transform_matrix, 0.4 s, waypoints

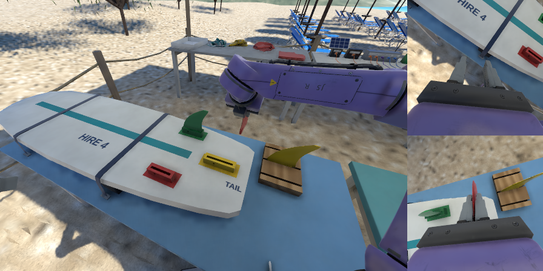R 537 -205 301, 52 -38 -76, -58 -81 0, 9. L 350 411 288, 64 -5 -77, -8 -100 0, 40. Base. Head -7 42. Camera 133 -10 578, 73 -9 -67, -12 -99 0
right matrix: 0.623 -0.581 0.524 0.537 -0.444 -0.814 -0.375 -0.205 0.644 0.001 -0.765 0.301; gripper: 0.009
left matrix: 0.767 -0.079 0.636 0.350 -0.060 -0.997 -0.051 0.411 0.638 0.001 -0.770 0.288; gripper: 0.040
base: 0.000 0.000 0.000
head: -0.125 0.740

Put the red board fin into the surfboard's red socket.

right matrix: 0.758 -0.129 0.639 0.509 -0.098 -0.992 -0.084 -0.122 0.644 0.001 -0.765 0.301; gripper: 0.000
left matrix: 0.767 -0.078 0.637 0.350 -0.060 -0.997 -0.050 0.411 0.639 0.001 -0.769 0.288
